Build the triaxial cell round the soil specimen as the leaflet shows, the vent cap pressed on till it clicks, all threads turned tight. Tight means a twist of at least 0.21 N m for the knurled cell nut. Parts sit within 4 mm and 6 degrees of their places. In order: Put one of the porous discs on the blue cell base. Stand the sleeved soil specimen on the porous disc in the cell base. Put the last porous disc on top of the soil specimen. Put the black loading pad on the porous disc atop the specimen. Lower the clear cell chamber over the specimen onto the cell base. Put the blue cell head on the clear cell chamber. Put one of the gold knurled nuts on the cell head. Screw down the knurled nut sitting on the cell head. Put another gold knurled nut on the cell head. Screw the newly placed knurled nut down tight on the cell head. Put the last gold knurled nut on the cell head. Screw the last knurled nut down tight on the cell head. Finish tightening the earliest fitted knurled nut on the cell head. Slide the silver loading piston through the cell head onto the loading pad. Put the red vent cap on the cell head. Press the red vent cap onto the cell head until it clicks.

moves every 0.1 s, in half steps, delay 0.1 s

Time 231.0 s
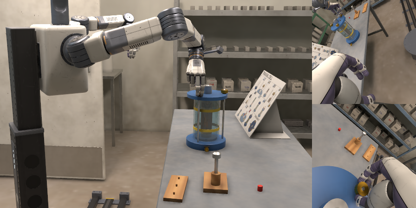C514 R546588651500600500494500400022t515527624i524564626m506565625r490543556l478542551e515517606 L461567817500600500462500592039t515480625i523427625m507426625r490460566l479461559e395524789

R502500501500490500500t500501500i500499500m500499500
R500500500500468500500t500498500i500502500m500502500
R500500500500442500500t500496500i500503500m500504500e493482477
R500500500500412500500t500495500i500504500m500505500
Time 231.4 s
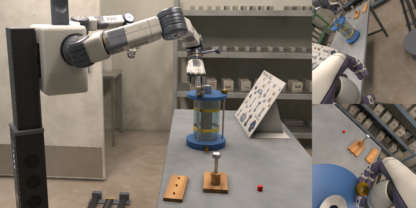C514 R546588651500600500502500400025t515526624i524566626m506566625r490543556l478542551e515516605 L461567817500600500462500592039t515480625i523427625m507426625r490460566l479461559e395524789

R500500500500392500500e485474442
R500500500500382500500t500499500i500505500r500500503l500498503
R498500499500378500500i500503499m500501500r500499504l500499503
R498500499502380501500r500497505l501498506e481524390
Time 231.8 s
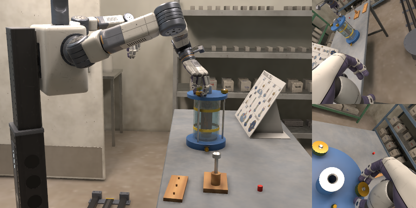C514 R546588652500600500569500428034t515522624i524571626m506571625r490543558l478541552e513512596 L461568817500600500462500592039t515480625i523427625m507426625r490460566l479461559e395525789

R500500500500380500500r500498505l501499503
R500500500500378500500r500500504l500500502
R500500500500380500500r500501503l500500502e463552386
R498500499502382501500i500499500r500500502
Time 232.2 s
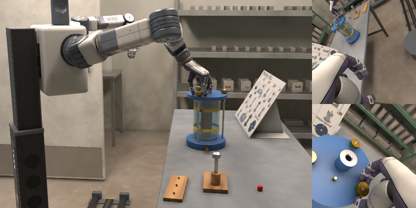C514 R546588652500600499600500498034t515522624i524572625m506571625r490541563l478540556e508517575 L461567817500600500462500592039t515480625i523427625m507426625r490460566l479461559e395525789

R501500498503388500500r500500502
R503500497503396500500l500500501
R503500500503406500500r500500501l500500501
R503500500502412501500
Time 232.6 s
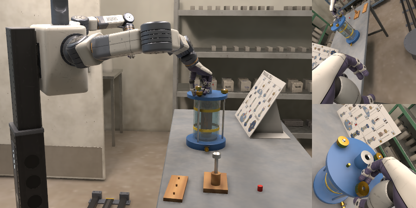C514 R545588651500600499577500564034t515522624i524571625m506571625r490541565l478540558e501526559 L461567817500600500462500592039t515480625i523427625m507426625r490460566l479461559e395525789

R502500501502414501500e498506496
R503500500500416500500
R503498500501416498500l501499501
R501500498500410500500
